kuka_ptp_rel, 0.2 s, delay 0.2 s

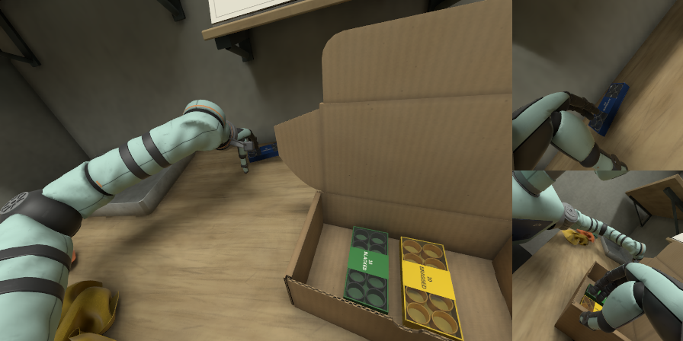R joints 80 77 -15 118 162 -94 12, 435 -145 940, -21 25 -95, 4 97 25, 26, tips 12 20 105, 18 59 105, 3 59 105. L joints 92 86 -52 102 82 -81 78, 694 339 848, 19 6 -98, -97 -16 -19, 75, tips 13 5 104, 18 -83 105, 3 -83 105. Torso joints 44. Base. Head 31 12. Camera 314 48 1127, 66 50 -56, 46 -86 -22

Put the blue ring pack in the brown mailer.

R: GRIP(26.1)
L: PTP_REL {A1 4.92, A2 -7.48, A3 -1.73, A4 -11.57, A5 -0.30, A6 -6.64, A7 4.47}
L: GRIP(74.8)
